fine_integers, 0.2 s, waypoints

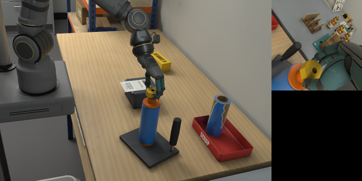R 392 -262 217, 0 2 -100, 22 -97 -2, 32, tips 12 18 104, 21 63 105, 5 63 105. Base. Camera 71 -967 707, 30 79 -54, 95 -30 8
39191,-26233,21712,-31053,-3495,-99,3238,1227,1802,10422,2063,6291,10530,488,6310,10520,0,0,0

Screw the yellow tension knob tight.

39270,-26262,21902,-30756,6471,-32,1782,1571,3006,10169,1925,5391,10431,489,5467,10320,17,14,-1
